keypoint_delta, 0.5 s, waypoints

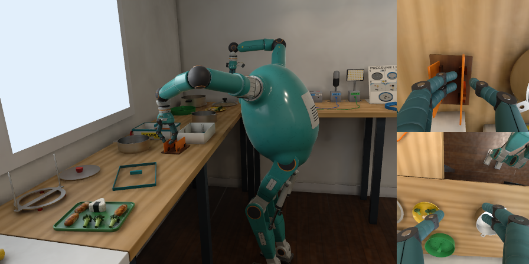R 219 263 2283, -8 100 2, -16 0 -99, 70, tips 0 -44 146, 12 43 147, -12 43 147. L -185 451 1566, 0 100 0, -92 1 38, 21, tips 0 20 145, 12 -19 147, -12 -19 147. Base. Camera 507, -2 26 97, 100 7 0

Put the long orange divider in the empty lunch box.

R500500500501500504499500496t500500500i500500500m500500500 L500500500512500496489500505t500493500i500507500m500507500 B500500500
